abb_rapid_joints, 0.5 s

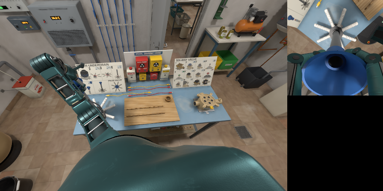R joints -19 53 88 -17 -103 -162, 610 154 1233, 1 2 -100, -99 13 -1, 46, tips 0 -30 151, 28 16 151, -27 16 151. Torso joints 827. Base. Head -26 55. Camera 94 -32 1711, 52 -25 -82, -44 -90 0
MoveAbsJ [-19.2,52.6,88.1,-16.6,-102.6,-162.0], vmax, fine, tool0;
g_MoveTo 45.6;
Set_thumb [0.0,-30.0,150.5];
Set_index [27.8,16.1,151.3];
Set_middle [-27.1,15.7,151.2];
Set_torso [826.7];
Set_base [0.0,0.0,0.0];
Set_head [-25.9,55.0];

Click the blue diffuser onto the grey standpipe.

MoveAbsJ [-19.2,52.9,88.8,-16.5,-103.5,-162.3], vmax, fine, tool0;
g_MoveTo 31.0;
Set_thumb [0.0,-2.6,137.7];
Set_index [-8.2,-5.0,128.9];
Set_middle [8.9,-4.8,128.8];
Set_base [-0.1,0.0,0.0];
